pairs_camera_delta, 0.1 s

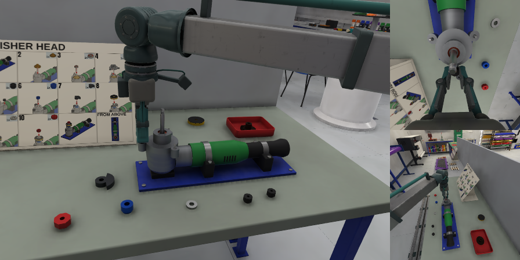R -120 7 615, -7 90 44, 24 44 -87, 18. Base. Camera 403, 7 -90 -44

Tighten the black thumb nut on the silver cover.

position x=+0 y=+1 z=+1 rotation rx=-1.2 ry=+16.1 rz=+7.9 grip=+10 | base forward=+0 left=+0 turn_left=+0.0
